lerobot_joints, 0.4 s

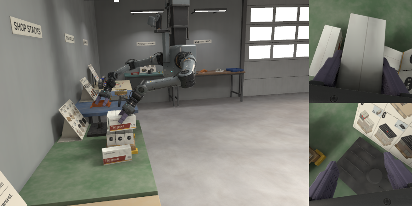R joints 79 48 -97 91 -35 -14 -91, 645 -201 250, 55 32 -77, 57 -82 7, 80. L joints 56 62 -72 105 -41 -38 -71, 588 318 239, 65 -1 -76, -1 -100 0, 62. Torso joints 507. Base. Camera 875 1823 688, -33 -92 -22, -94 34 -4
{"right_j1.pos": 78.8, "right_j2.pos": 47.9, "right_j3.pos": -96.9, "right_j4.pos": 91.2, "right_j5.pos": -34.9, "right_j6.pos": -13.9, "right_j7.pos": -91.4, "right_grip.pos": 85, "left_j1.pos": 56.0, "left_j2.pos": 62.1, "left_j3.pos": -72.2, "left_j4.pos": 105.3, "left_j5.pos": -40.9, "left_j6.pos": -38.4, "left_j7.pos": -71.3, "left_grip.pos": 66, "t1.pos": 507.0, "forward.pos": 0.0, "left.pos": 0.0, "turn_left.pos": 0.0}

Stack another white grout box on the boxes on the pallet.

{"right_j1.pos": 70.7, "right_j2.pos": 44.7, "right_j3.pos": -99.9, "right_j4.pos": 77.6, "right_j5.pos": -22.6, "right_j6.pos": -6.6, "right_j7.pos": -96.3, "right_grip.pos": 85, "left_j1.pos": 57.2, "left_j2.pos": 58.8, "left_j3.pos": -72.6, "left_j4.pos": 104.7, "left_j5.pos": -40.5, "left_j6.pos": -34.1, "left_j7.pos": -78.6, "left_grip.pos": 53, "t1.pos": 507.6, "forward.pos": -0.1, "left.pos": 0.0, "turn_left.pos": 0.0}
